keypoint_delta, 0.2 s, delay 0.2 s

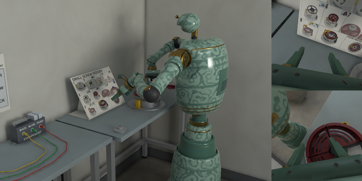R 134 634 2200, 7 77 -64, -99 0 -11, 70. L -131 639 1951, -66 69 30, 41 0 91, 70. Base. Camera 784, 0 29 96, 100 0 0

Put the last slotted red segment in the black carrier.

R472497511532505542555505493 L500500500 B500500500
